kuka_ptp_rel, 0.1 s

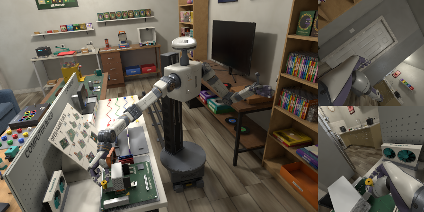R joints -9 70 44 45 60 -38 56, 373 -953 76, 78 -11 -62, -14 -99 0, 9, tips 15 30 124, 15 63 125, 6 45 63, -10 43 56, -22 42 51. L joints 36 16 -17 99 87 -35 43, 621 32 250, -2 -98 17, -98 -1 -19, 96, tips 15 12 123, 21 -106 124, 4 -106 125, -13 -107 122, -28 -104 102. Torso joints 579. Base. Camera 1047 -1182 740, -68 60 -43, 69 72 -8

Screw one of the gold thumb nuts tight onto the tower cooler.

R: PTP_REL {A1 0.33, A2 0.08, A3 -0.44, A4 -0.32, A5 0.22, A6 0.16, A7 -0.17}
R: GRIP(0.0)
L: PTP_REL {A1 0.01, A2 -0.02, A3 -0.04, A4 0.00, A5 -0.05, A6 0.02, A7 0.03}
